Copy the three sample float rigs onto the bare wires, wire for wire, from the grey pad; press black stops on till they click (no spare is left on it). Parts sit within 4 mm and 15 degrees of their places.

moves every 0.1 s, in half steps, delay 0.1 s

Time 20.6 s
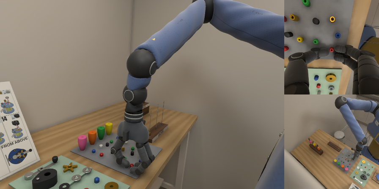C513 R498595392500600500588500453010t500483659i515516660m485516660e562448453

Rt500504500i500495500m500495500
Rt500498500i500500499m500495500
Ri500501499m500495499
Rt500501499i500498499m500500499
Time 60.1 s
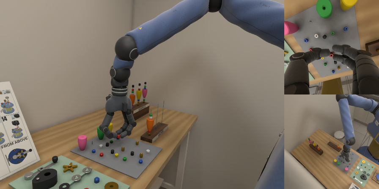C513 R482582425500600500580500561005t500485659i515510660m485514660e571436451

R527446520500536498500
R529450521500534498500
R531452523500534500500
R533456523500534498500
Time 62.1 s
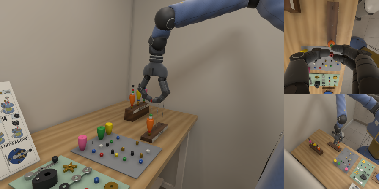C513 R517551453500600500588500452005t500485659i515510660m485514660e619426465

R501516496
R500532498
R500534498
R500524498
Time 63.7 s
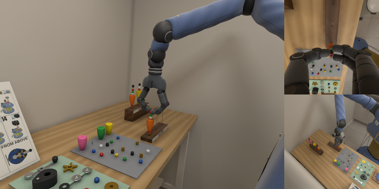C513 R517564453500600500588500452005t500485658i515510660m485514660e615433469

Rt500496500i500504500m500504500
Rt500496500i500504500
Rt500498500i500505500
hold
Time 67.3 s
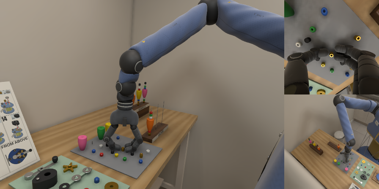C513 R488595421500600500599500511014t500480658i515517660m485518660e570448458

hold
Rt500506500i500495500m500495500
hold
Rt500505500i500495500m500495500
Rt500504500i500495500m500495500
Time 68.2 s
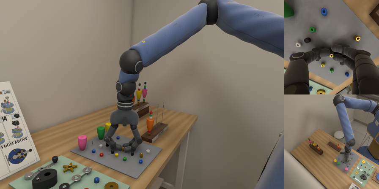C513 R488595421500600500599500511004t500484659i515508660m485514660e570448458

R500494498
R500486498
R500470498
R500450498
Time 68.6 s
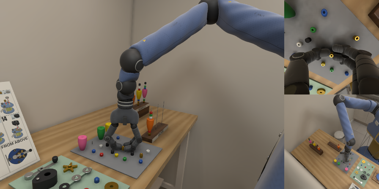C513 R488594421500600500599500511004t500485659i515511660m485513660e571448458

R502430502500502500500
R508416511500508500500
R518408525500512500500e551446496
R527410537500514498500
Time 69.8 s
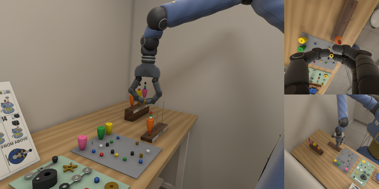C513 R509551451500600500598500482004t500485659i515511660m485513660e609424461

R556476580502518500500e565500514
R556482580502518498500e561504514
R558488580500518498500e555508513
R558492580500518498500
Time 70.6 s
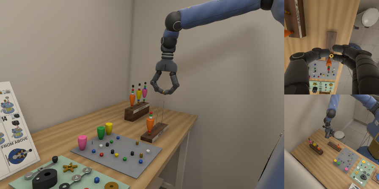C513 R534548486500600500590500457004t500485659i515511660m485513660e636426467

R507518507502508498500e505534521
hold
hold
R501496496
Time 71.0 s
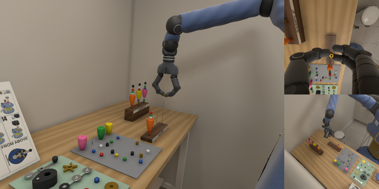C513 R535551488500600500588500452004t500485659i515511660m485513660e639432471

hold
hold
R500516500
R500532502
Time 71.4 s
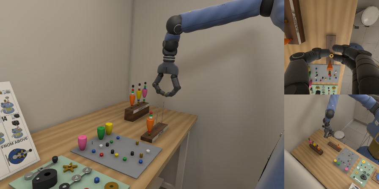C513 R535551488500600500588500452004t500485659i515511660m485513660e639432471

R500532500
R498522498
R499520496
R501524496
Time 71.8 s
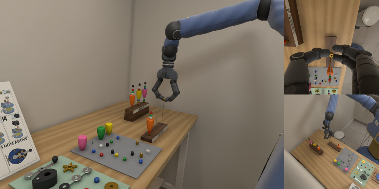C513 R535558489500600500588500452004t500485659i515511660m485513660e638436473

R501540496
R500560498
R500576498e493562531
R500578498e496576536
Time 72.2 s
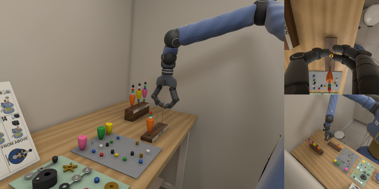C513 R535569489500600500588500452004t500485659i515511660m485513660e636441476

R501562496
R501538496
R501514496
hold
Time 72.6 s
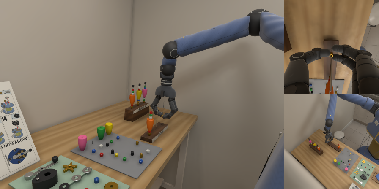C513 R535581489500600500588500452004t500485659i515511660m485513660e635453481

hold
hold
Rt500501500
Rt500501500m500500501
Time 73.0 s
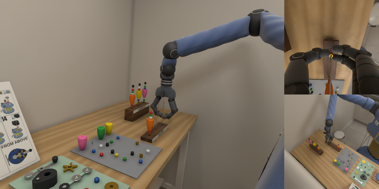C513 R535581489500600500588500452004t500485659i515511660m485513660e635453481

Rt500498500i500502500m500502500
Rt500497500i500503500m500503500
Rt500496500i500505500m500504500
Ri500506500m500504500
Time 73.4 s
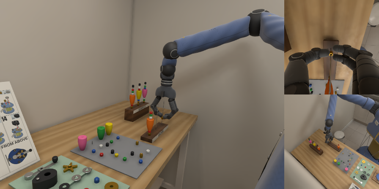C513 R536581489500600500588500452009t500482659i515513660m485515661e635453481

hold
hold
R498488498
R498470498
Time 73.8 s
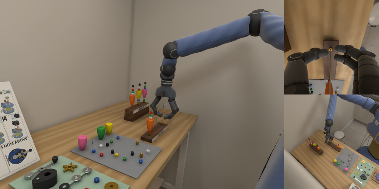C513 R536581489500600500588500452015t500480659i515518660m485518661e635453481

R499448496
R499428496
R498412498e511458481
R498400498e510450475
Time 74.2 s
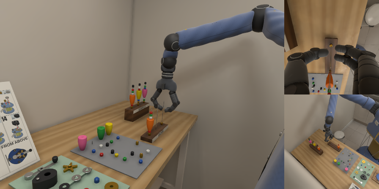C513 R536569489500600501588501452015t500480659i515518660m485518661e637448479

R486406486e498454477
R465426466e475466482
R444454447498496498500e450476484
R428478432498492498500e433486487
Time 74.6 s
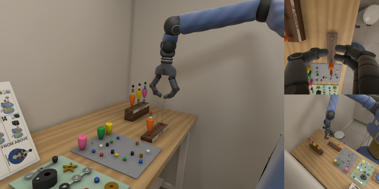C513 R531552484499600500588501453015t500480659i515518660m485518661e637438474

R422494427500488500500e427494490
R423504425500484500500e425500490
R425512425500484500500e423506490
R424516427500484502500e421510489
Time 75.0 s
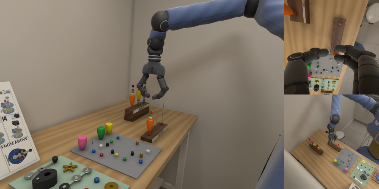C513 R514551469501600500592500462015t500480659i515518660m485518661e621435471

R424518427500484502500e421512487
R426524430500484502500e419516485
R426530430500482502500
R428536430500482500500
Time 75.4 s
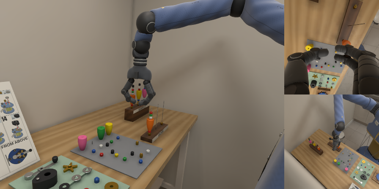C513 R498557454500600500596500473015t500480659i515518660m485518661e603436467

R432544432500484500500
R435552437500484502500
R440560442500484502500e428538484
R448570447500484502500e430544485
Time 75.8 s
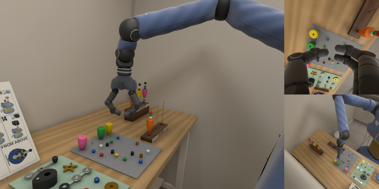C513 R483567440501600500599499486015t500480659i515518660m485518661e584442463

R458576459500482502500e441550491
R474578472500482502500t500501500e456552499
R486566486500486502500e471544504
R495546493500490502500
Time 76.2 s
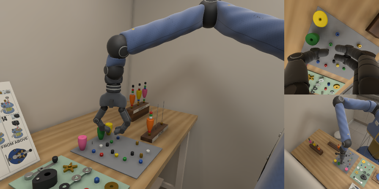C513 R475584433501600500600499499015t500481659i515518660m485518661e570451460

R501526496502494502500
R501508496
hold
R498498498500500500500
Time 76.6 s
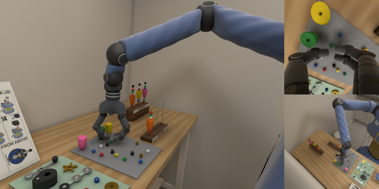C513 R474589432500600500600500503014t500481659i515518660m485518661e568455460

hold
R498504498
R498512500
R500518500
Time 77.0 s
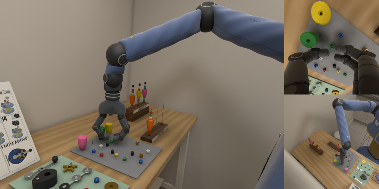C513 R474590433500600500600500503014t500481659i515518660m485518661e568456460

R500520498
R501518496
R501514496
R500506498
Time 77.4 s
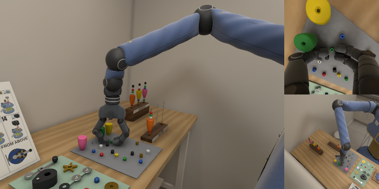C513 R474595433500600500600500503014t500481659i515518660m485518661e567459461

hold
R500500498
Rt500499500
Rm500499500
Rt500505500i500495500m500495500
hold
Ri500495500m500495500
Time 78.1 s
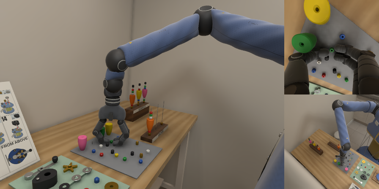C513 R474595433500600500600500503010t500483659i515516660m485516660e567459461

Rt500504500i500495500m500495500
Rt500498500i500500499m500495500
Rm500495500
R498500498t500500499i500498499m500500499
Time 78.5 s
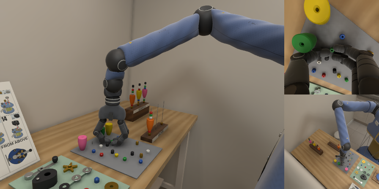C513 R474595433500600500600500503004t500485659i515514660m485510660e567459461

hold
R498494498
R500486498
R500470498
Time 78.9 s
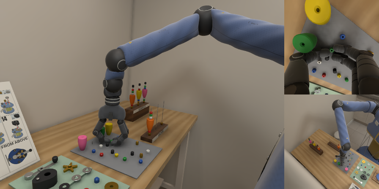C513 R474595433500600500600500503005t500485658i515513660m485510659e567459461

R500452498
R504434501500502500500
R511418508500506500500e529452496
R522408518500510500500e541446498
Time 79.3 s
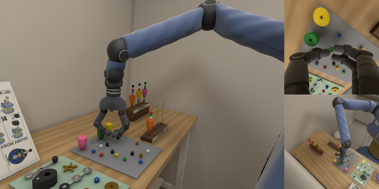C513 R475584434500600500600500502005t500485658i515513660m485511659e570454461

R532410527500512498500e550450504
R543418535498514498500e557458509
R550426544500516498500
R555434551500516498500
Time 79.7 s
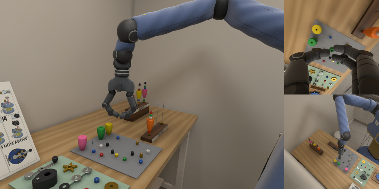C513 R483565440500600500600501492005t500485658i515513660m485511659e582442461

R561442552500514498500
R566450557500514500500
R568458559500516500500
R569464562500516498500e572486516
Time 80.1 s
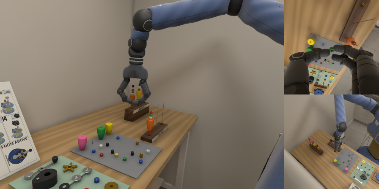C513 R497553453499600500598501480005t500485658i515513660m485511659e599435465

R572472560500514498500e569486511
R571476562500514498500
R571480564500514498500
R573486564500516498500
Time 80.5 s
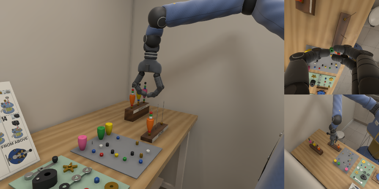C513 R513548467499600500595501469005t500485658i515513660m485511659e617432469

R575492565500516498500e569506513
R570498560500514498500e563508510
R563504552502514498500e555512511
R545512537502514498500e539516512
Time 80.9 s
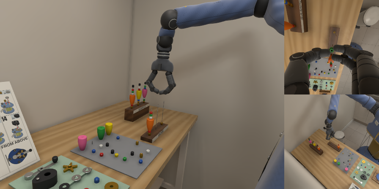C513 R528547481499600500591500459005t500485658i515513660m485511659e633433471

R523518520500510498500e517516511
R507518505500506498500
hold
hold
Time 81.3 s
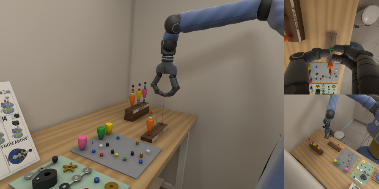C513 R533551486500600500588500453005t500485658i515513660m485511659e638436473

R501496496
hold
R501508496
R499524496
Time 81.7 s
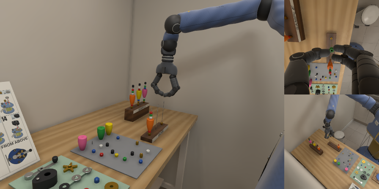C513 R534551486500600500588500453005t500485658i515513660m485511659e638436473

R499532496
R499526496
R501520496
R501520496
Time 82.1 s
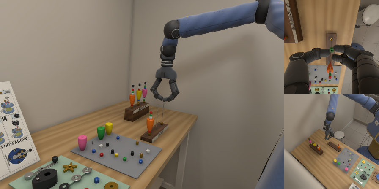C513 R533558485500600500588500453005t500485658i515513660m485511659e637440475

R498532498
R498552498
R500570498e489540519
R500578498e489542519
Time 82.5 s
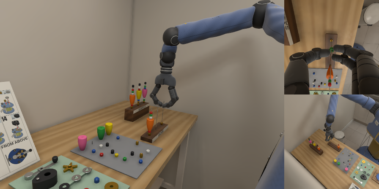C513 R533567485500600500588500453005t500485658i515513660m485511659e636444477

R501570496e491542519
R499548496e494536515
R501526496e498524510
R501508496e501510504
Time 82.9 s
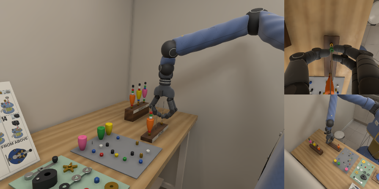C513 R533581485500600500588500453005t500485658i515513660m485511659e633452481

hold
hold
Ri500499500
Rt500500499i500500501
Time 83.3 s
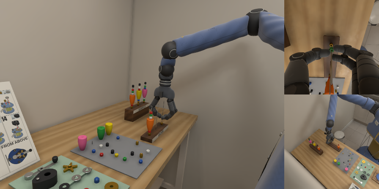C513 R533581485500600500588500453005t500485658i515513660m485511659e633453481

Rt500498500i500502500m500502500
Rt500497500i500503499m500503500
Rt500496500i500504499m500504500
Rt500498500m500505500
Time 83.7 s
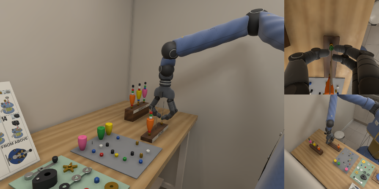C513 R533581485500600500588500453009t500482658i515516660m485513659e633453481

hold
hold
R498486498
R498468498m500501500
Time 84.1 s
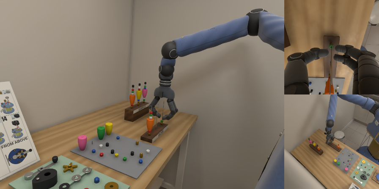C513 R533581485500600500588500453014t500481658i515518660m485517660e633453481

R500446498
R501426496
R499408496e513454480
R498398498e512448476
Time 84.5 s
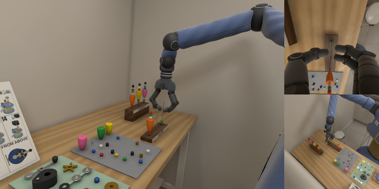C513 R534569485500600500588500453014t500481658i515518660m485517660e636447479

R493400483e506450475
R487414457e498458477
R477440429e485468481
R472472408e474482488
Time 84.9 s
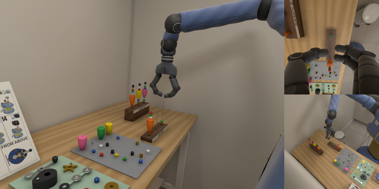C513 R532549479499600500588501453014t500481658i515518660m485518660e637436473

R468498398e464496496
R468512398e458502499
R468522398e453508501
R470530398e451514502
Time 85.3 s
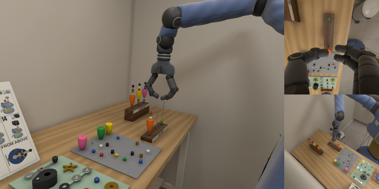C513 R525549458500600501588500453014t500481658i515518660m485518660e630433471

R471538400e447520504
R471544404e442524505
R472554408e437530504
R473558413e435534504
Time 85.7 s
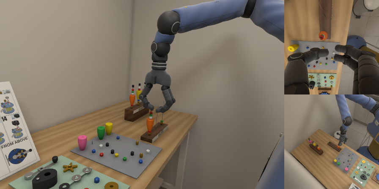C513 R519559437500600501588500453014t500481658i515518660m485518660e616435470

R476568419e432544505
R479578430e434550508
R484584445e440556509
R490582462
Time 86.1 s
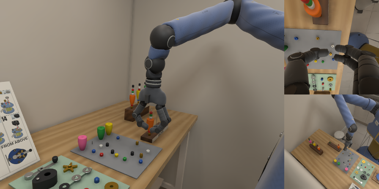C513 R513575421501600500588500453014t500481658i515518660m485518660e600443470

R496568477
R498548489
R501526496
R500510498
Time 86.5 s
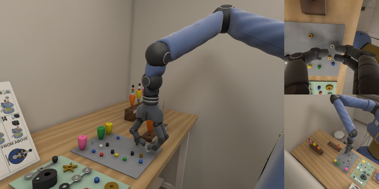C513 R512589418500600500588499453014t500481658i515518660m485518660e592454472

hold
hold
R501506496
R503516496
R502522498
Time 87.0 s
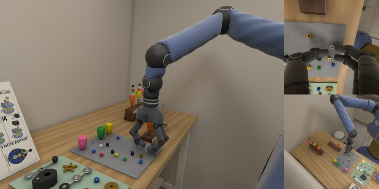C513 R512590418500600500588500453014t500481658i515518660m485518660e591456473

R500520498
R499516496
R499510496e496504499
Re498500500
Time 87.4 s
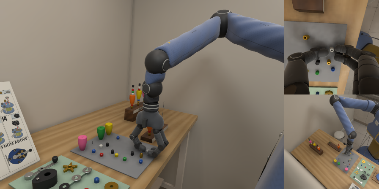C513 R513595418500600500588500453014t500481658i515518660m485518660e590459473

hold
hold
hold
Rt500504500i500496500m500496500
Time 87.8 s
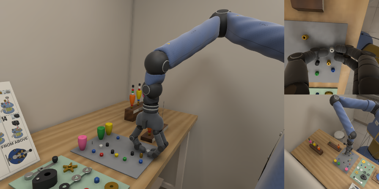C513 R513595418500600500588500453014t500481658i515518660m485518660e589459473

Rt500505500i500495500
Ri500495500m500496500
Rt500504500i500495500m500496500
Rt500498500i500501500m500496500
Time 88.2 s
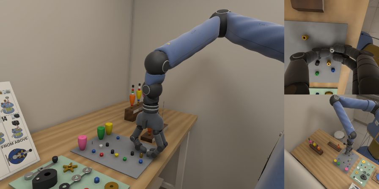C513 R513595418500600500588500453006t500485658i515514660m485513660e589459473

Ri500501499m500496500
Rm500496501
Rt500501500i500499500m500501500
hold
